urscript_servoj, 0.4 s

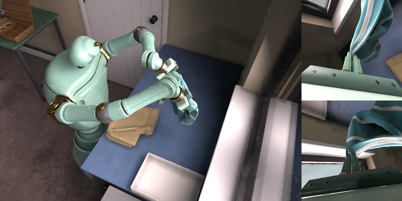R joints 124 9 -85 39 -110 93 -26, 697 -78 469, 51 31 -80, -52 86 0, 4. L joints 133 9 -95 75 122 -127 44, 594 88 468, 61 36 -70, -60 -36 -71, 5. Torso joints 299. Base. Camera 734 -777 1338, -20 60 -77, 95 32 0
servoj([2.1596, 0.1535, -1.4801, 0.6792, -1.9166, 1.6247, -0.4483]) # right
rq_move(246) # right
servoj([2.3262, 0.1629, -1.6578, 1.3144, 2.1326, -2.2252, 0.7735]) # left
rq_move(243) # left
set_torso([0.299])
set_base([0.000, 0.000, 0.0000])

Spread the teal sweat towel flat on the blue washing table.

servoj([2.2099, 0.0530, -1.4689, 0.4400, -1.8795, 1.6644, -0.6318]) # right
rq_move(255) # right
servoj([2.3839, 0.1048, -1.6590, 1.1890, 2.2006, -2.2781, 0.7498]) # left
rq_move(245) # left
